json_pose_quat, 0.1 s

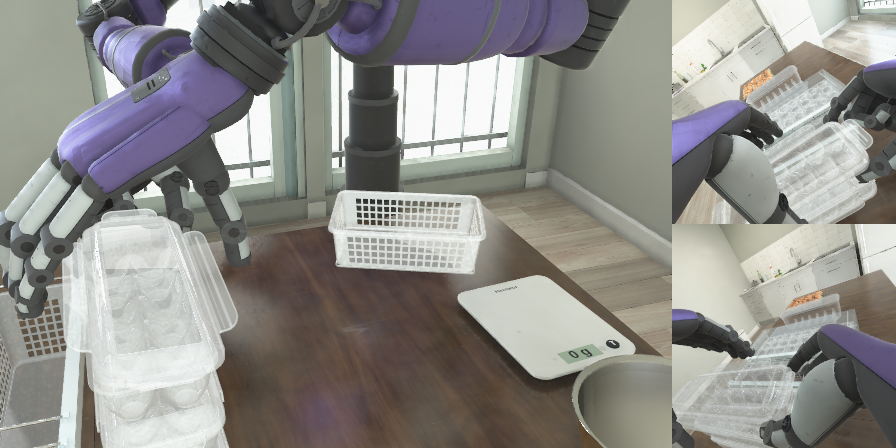R 971 247 185, 48 72 -50, 83 -56 0, 60, tips 26 24 218, 26 142 219, 11 79 110, -17 75 98, -39 74 89. L 1033 353 230, 1 -9 -100, -82 57 -6, 168, tips 26 24 213, 37 -188 215, 7 -188 217, -22 -189 210, -49 -185 177. Camera 1415 884 590, -73 -52 -45, -58 82 -1
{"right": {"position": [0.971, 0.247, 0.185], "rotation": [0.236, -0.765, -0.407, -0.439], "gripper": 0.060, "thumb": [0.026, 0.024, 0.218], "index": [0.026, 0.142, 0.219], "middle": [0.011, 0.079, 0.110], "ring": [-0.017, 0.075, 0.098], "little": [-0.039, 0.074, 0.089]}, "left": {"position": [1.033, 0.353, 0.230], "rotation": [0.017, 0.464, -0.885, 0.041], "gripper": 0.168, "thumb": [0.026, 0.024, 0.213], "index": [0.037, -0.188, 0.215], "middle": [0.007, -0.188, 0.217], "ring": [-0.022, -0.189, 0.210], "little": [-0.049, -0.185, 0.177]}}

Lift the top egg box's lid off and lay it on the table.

{"right": {"gripper": 0.045, "thumb": [0.028, 0.059, 0.212], "index": [0.029, 0.107, 0.214], "ring": [-0.018, 0.075, 0.097]}, "left": {"position": [1.033, 0.354, 0.226], "rotation": [0.017, 0.464, -0.885, 0.040], "thumb": [0.026, 0.024, 0.214]}}
